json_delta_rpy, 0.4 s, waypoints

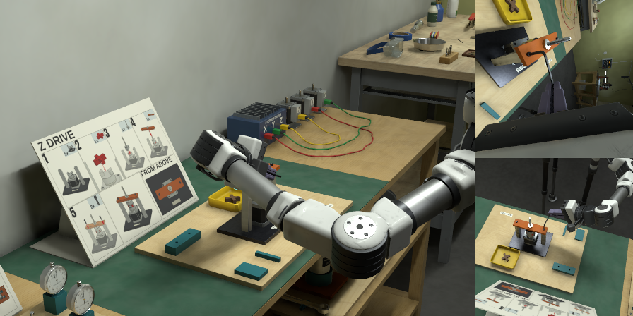R 699 44 187, -12 -86 -49, -7 -48 87, 3. Base. Camera 24 1317 761, 48 -81 -35, -86 -51 0

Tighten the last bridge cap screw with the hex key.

{"arm": {"position": {"x": 0.1, "y": -3.4, "z": -2.0}, "rotation": {"roll": 0.1, "pitch": 0.0, "yaw": 4.3}, "grip": 0.00}, "base": {"forward": -0.1, "left": 0.0, "turn_left": 0.0}}
